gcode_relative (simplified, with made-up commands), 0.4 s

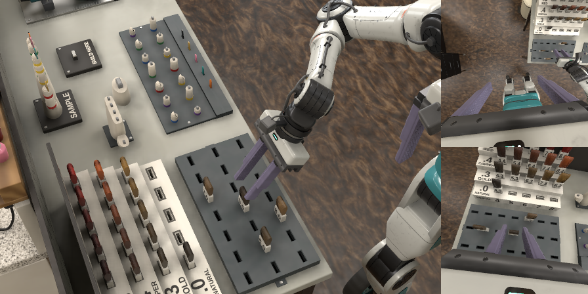R 422 -340 888, 50 -9 -86, -18 -98 0, 43. L 372 12 1298, 0 0 -100, 0 -100 0, 128. Camera 869 206 1991, -33 -48 -81, -83 56 1

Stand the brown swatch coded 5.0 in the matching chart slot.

T1 G91 G1 X-0.1 Y0.0 Z-24.9
T2 G91 G1 X0.0 Y-0.1 Z0.0
